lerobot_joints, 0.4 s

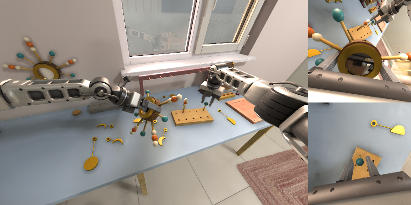R joints 83 17 -83 28 -102 83 -129, 641 -268 91, 8 -7 -99, -65 -76 0, 36. L joints 92 53 -100 115 -85 32 -149, 455 55 180, 29 -71 -64, -54 -68 50, 104. Torso joints 362. Base. Camera 126 8 486, 77 7 -63, 9 -100 0
{"right_j1.pos": 82.8, "right_j2.pos": 16.7, "right_j3.pos": -82.9, "right_j4.pos": 27.6, "right_j5.pos": -102.2, "right_j6.pos": 82.6, "right_j7.pos": -128.5, "right_grip.pos": 33, "left_j1.pos": 91.9, "left_j2.pos": 52.6, "left_j3.pos": -100.2, "left_j4.pos": 115.1, "left_j5.pos": -85.1, "left_j6.pos": 32.0, "left_j7.pos": -148.7, "left_grip.pos": 95, "t1.pos": 361.6, "forward.pos": 0.0, "left.pos": 0.0, "turn_left.pos": 0.0}

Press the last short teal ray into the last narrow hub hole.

{"right_j1.pos": 81.9, "right_j2.pos": 16.4, "right_j3.pos": -83.1, "right_j4.pos": 27.0, "right_j5.pos": -102.3, "right_j6.pos": 81.4, "right_j7.pos": -128.6, "right_grip.pos": 33, "left_j1.pos": 91.9, "left_j2.pos": 52.7, "left_j3.pos": -99.9, "left_j4.pos": 115.2, "left_j5.pos": -85.2, "left_j6.pos": 32.5, "left_j7.pos": -152.5, "left_grip.pos": 86, "t1.pos": 361.8, "forward.pos": 0.1, "left.pos": 0.0, "turn_left.pos": 0.0}
